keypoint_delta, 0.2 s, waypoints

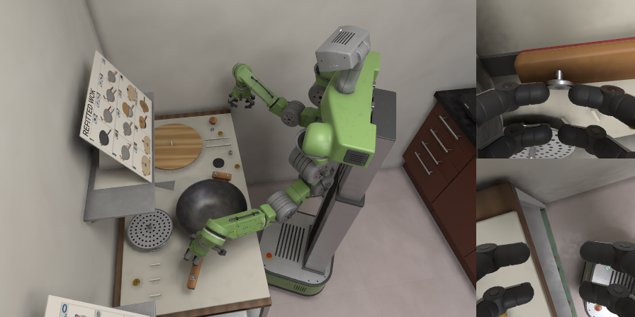R 47 1205 1339, 2 98 20, 99 0 -10, 36, tips 18 -26 131, 18 26 130, -18 26 131, -18 -26 130. L -142 1228 530, -37 92 14, -35 0 -94, 13, tips 18 17 131, 18 -13 131, -18 -10 130, -18 10 130. Base. Camera 1327, 2 78 63, 100 -2 0

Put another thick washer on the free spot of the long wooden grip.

R500500500495500501504500500t500500500i500499500m500501499r500500500 L499510501507500510497500486t500498499i500502499m500500500r500500500 B500500499
